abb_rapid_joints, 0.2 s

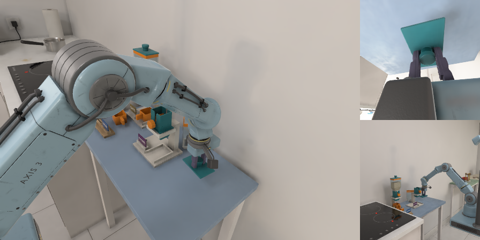R joints 5 42 7 86 -22 61 -96, 639 0 74, 0 0 -100, 99 -10 0, 26. Torso joints 447. Base. Camera 260 -329 564, 56 62 -55, 76 -64 6
MoveAbsJ [4.5,42.1,7.2,85.9,-22.3,61.3,-96.2], vmax, fine, tool0;
g_MoveTo 26.2;
Set_torso [447.4];
Set_base [0.0,0.0,0.0];

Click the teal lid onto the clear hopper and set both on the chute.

MoveAbsJ [0.7,39.9,3.3,79.8,-22.4,70.9,-86.3], vmax, fine, tool0;
g_MoveTo 0.0;
Set_base [0.0,-0.1,0.0];
